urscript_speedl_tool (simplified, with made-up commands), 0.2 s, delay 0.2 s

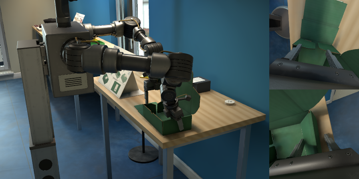R 190 694 1395, 25 93 27, 41 16 -90, 68. L 92 651 1602, 0 100 0, 93 0 36, 84. Base. Camera 739, -1 34 94, 100 3 0

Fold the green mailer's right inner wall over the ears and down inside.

right: speedl(in_tool([-0.004, 0.011, 0.005, -0.07, -0.01, 0.01]), a=5)
right: rq_move(255)
left: speedl(in_tool([0.000, 0.000, 0.000, 0.00, 0.00, 0.00]), a=5)
left: rq_move(60)
set_base([0.000, 0.000, 0.00])
